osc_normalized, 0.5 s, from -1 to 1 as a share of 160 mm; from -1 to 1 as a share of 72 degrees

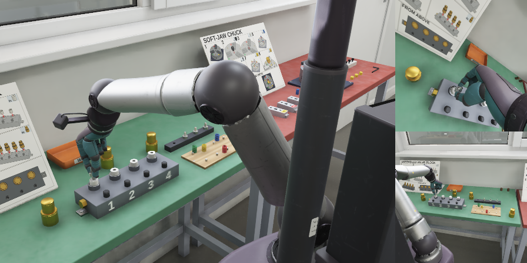R 492 305 89, -16 -1 -99, 98 14 -16, 5, tips 15 33 124, 15 61 125, 7 45 64, -10 42 57, -22 42 52. Base. Camera -397 541 644, 77 -47 -44, -51 -86 2

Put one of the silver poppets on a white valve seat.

[-0.020, -0.004, -0.054, 0.015, -0.100, 0.001, 1.00, 0.000, 0.000, 0.000, 0.000, 0.000, 0.000, 0.000, 0.000, 0.000, 0.000, 0.000, 0.000, 0.000, 0.000, 0.000, 0.000, 0.000, 0.000]
